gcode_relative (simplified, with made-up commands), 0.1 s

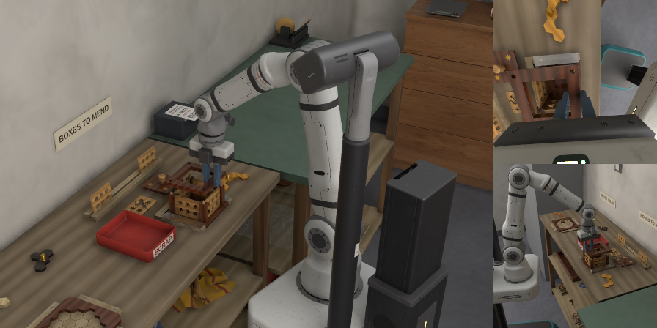R 461 8 110, 1 0 -100, -96 -29 -1, 20. Base. Camera -743 1175 1167, 58 -63 -51, -73 -68 1

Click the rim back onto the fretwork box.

G91 G1 X-0.9 Y0.8 Z-2.4 A0.0 B0.0 C0.0 S0.0
